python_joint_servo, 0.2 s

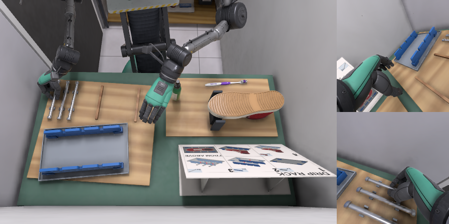R joints -28 12 11 126 -26 -82 111, 299 -430 27, 41 -10 -91, -23 -97 0, 1, tips 15 35 124, 16 58 126, 6 44 67, -10 41 60, -21 40 54. L joints 33 24 -49 109 29 -59 21, 469 -49 145, 12 -23 -97, -77 59 -24, 75, tips 15 -2 125, 21 -92 126, 4 -92 126, -12 -92 122, -27 -90 109. Torso joints 328. Base. Camera 782 -60 911, -35 9 -93, 19 98 3
right.servo_j([-0.495, 0.206, 0.195, 2.195, -0.452, -1.436, 1.932])
right.gripper.move(0.001)
right.move_thumb(0.015, 0.035, 0.124)
right.move_index(0.016, 0.058, 0.126)
right.move_middle(0.006, 0.044, 0.067)
right.move_ring(-0.010, 0.041, 0.060)
right.move_little(-0.021, 0.040, 0.054)
left.servo_j([0.582, 0.426, -0.855, 1.910, 0.513, -1.028, 0.374])
left.gripper.move(0.075)
left.move_thumb(0.015, -0.002, 0.125)
left.move_index(0.021, -0.092, 0.126)
left.move_middle(0.004, -0.092, 0.126)
left.move_ring(-0.012, -0.092, 0.122)
left.move_little(-0.027, -0.090, 0.109)
torso.move(0.328)
base.move(0.000, 0.000, 0.000)

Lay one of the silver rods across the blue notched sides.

right.servo_j([-0.496, 0.221, 0.204, 2.246, -0.433, -1.484, 1.911])
right.gripper.move(0.000)
right.move_thumb(0.016, 0.041, 0.123)
right.move_index(0.017, 0.051, 0.124)
right.move_ring(-0.010, 0.041, 0.059)
left.move_index(0.021, -0.091, 0.126)
left.move_little(-0.028, -0.093, 0.108)
